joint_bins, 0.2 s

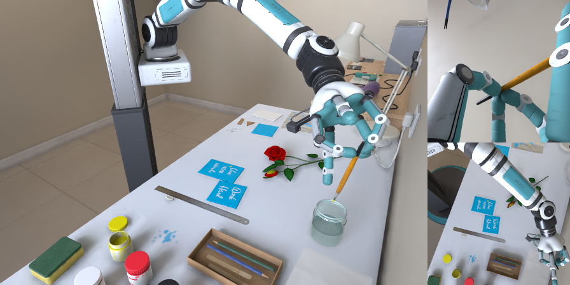R joints 62 58 60 -83 31 21, 360 -834 303, -11 -88 -47, 96 -22 18, 4, tips 0 -9 133, 104 -34 137, 7 8 133, -6 8 133, -104 -34 137. Torso joints 711. Camera 55 -1165 544, 15 86 -48, 98 -19 -3

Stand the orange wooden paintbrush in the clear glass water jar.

128 136 127 126 125 134 0 128 128 128 128 128 128 128 128 128 128 128 128 128 128 128 128
